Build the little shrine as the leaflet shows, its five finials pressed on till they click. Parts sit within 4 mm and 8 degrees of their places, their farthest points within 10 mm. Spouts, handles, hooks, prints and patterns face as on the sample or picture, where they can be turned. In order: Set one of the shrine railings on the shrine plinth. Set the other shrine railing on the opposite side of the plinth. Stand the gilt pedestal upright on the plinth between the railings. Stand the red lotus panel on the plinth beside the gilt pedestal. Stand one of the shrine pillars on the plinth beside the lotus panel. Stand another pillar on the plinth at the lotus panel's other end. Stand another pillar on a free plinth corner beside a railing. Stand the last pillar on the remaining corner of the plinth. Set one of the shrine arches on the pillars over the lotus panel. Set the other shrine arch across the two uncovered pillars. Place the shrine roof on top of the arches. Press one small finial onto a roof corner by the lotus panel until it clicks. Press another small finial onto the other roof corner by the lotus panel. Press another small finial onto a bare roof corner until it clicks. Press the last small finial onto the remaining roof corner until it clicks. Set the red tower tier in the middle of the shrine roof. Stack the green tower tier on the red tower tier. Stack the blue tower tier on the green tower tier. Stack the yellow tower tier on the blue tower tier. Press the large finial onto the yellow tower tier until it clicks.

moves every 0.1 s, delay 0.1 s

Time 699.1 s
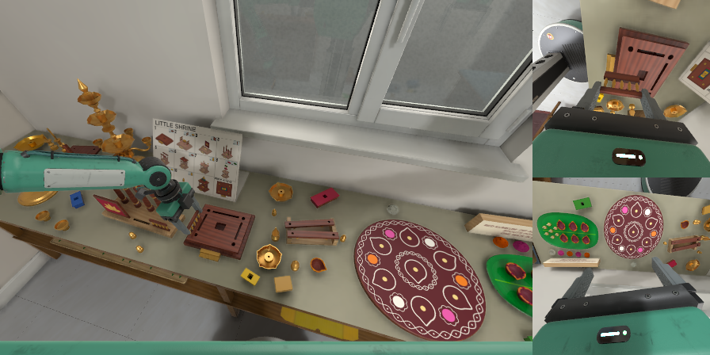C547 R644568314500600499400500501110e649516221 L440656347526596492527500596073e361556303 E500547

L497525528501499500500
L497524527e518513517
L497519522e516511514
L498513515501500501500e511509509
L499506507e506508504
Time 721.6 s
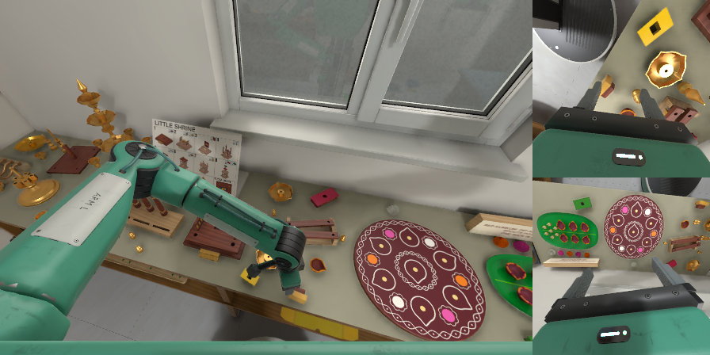C547 R644568314500600499400500501110e648516221 L513674307505600501483500599071e429582332 E500547

L504502490503486488500
L504502490504486488500
L504502490505486488500
L504502491506486488500
L504502491506486489500
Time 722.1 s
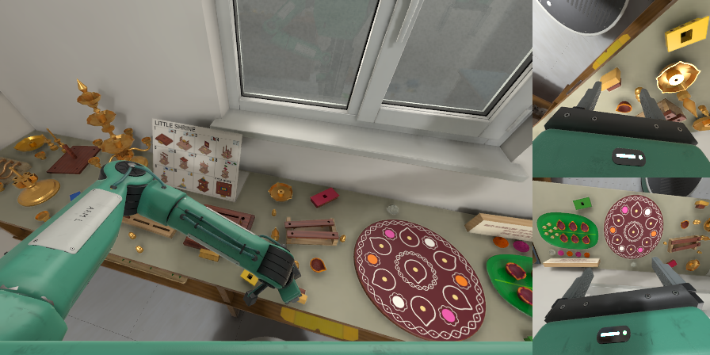C547 R644568314500600499400500501110e649516221 L515675302525596511458500591071e420592328 E500547

L504502491506486489500
L504502491507486489500
L502502492508486490500e495529483
L502501492509486491500e498528483
L502501492509486491500e500530481
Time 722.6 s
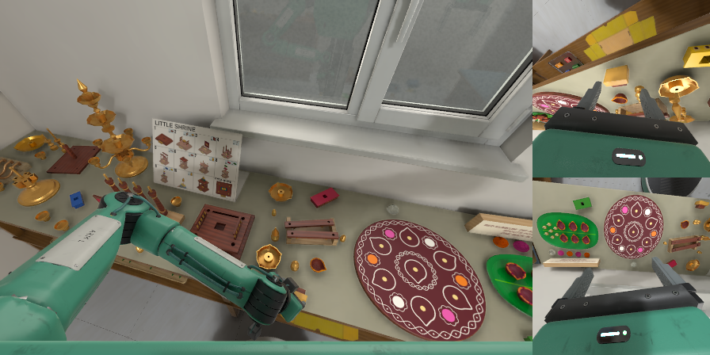C547 R644568314500600499400500501110e649516221 L518677298538587532436500577071e414608320 E500547

L502501492509486491500e502530479
L502501492510486491500e505529479
L502500492511486492500
L501501492511486493500
L500501492511486494500
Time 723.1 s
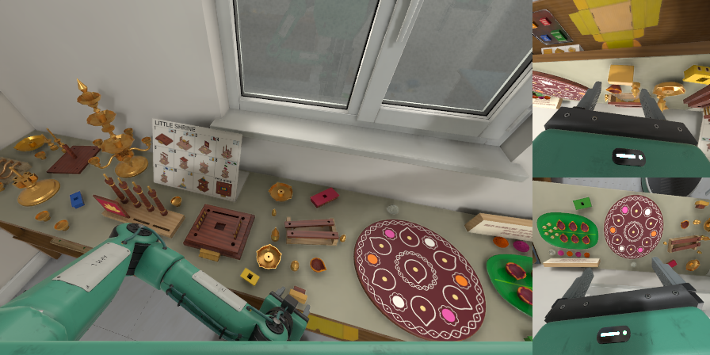C547 R644568314500600499400500501110e649516221 L519677294539573556418500557071e416624309 E500547

L500500492511486494500
L500500493510488495500e516519482
L500500494508491496500e515513487
L499500496505494498500
L499499498503497499500
